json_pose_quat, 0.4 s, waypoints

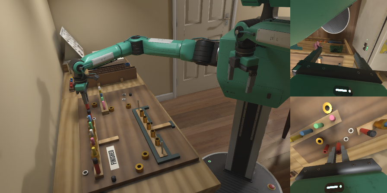R 469 -776 115, 1 0 -100, 78 63 1, 17. L 247 -37 294, -1 0 -100, 67 74 -1, 110. Base. Camera 1042 103 678, -68 -54 -50, -58 81 -8
{"right": {"position": [0.469, -0.776, 0.115], "rotation": [0.005, 0.430, 0.903, 0.004], "gripper": 0.017}, "left": {"position": [0.247, -0.037, 0.294], "rotation": [0.004, -0.358, -0.934, 0.003], "gripper": 0.110}, "base": [0.000, 0.000, 0.000]}

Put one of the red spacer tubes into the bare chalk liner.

{"right": {"position": [0.483, -0.641, 0.164], "rotation": [0.003, 0.385, 0.923, 0.001], "gripper": 0.013}}
